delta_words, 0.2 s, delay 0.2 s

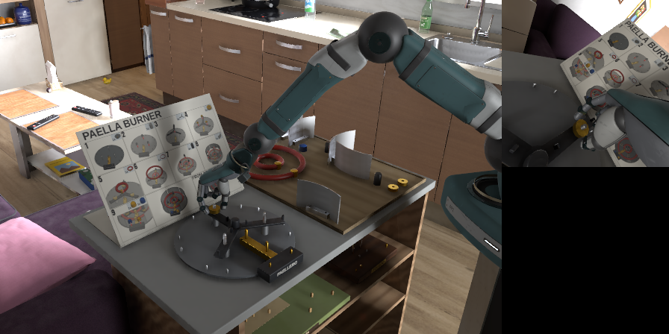R -87 687 1089, 0 100 0, -94 0 33, 7, tips -2 32 124, 32 63 125, 7 44 70. Base. Camera 751, 0 46 89, 100 -1 0

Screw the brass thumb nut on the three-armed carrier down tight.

R right 0 close 7t514511499i493487497m500500499 B500500500
